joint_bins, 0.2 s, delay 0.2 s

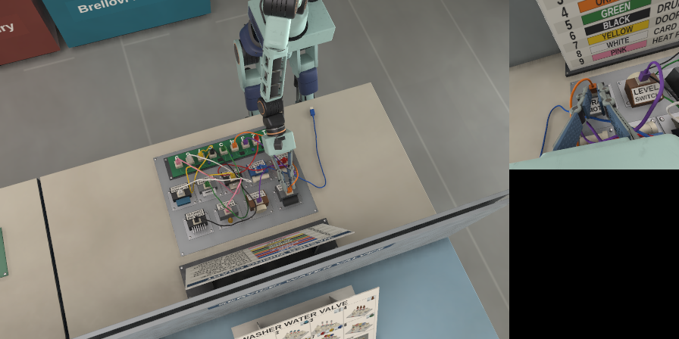R joints 35 40 5 123 142 36 10, 586 -206 84, 79 -2 -62, -2 -100 1, 15. Torso joints 390. Base. Camera 1027 -538 1550, -34 15 -93, 34 94 3

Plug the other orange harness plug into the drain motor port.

128 130 127 127 128 129 127 0 128 128 128 128
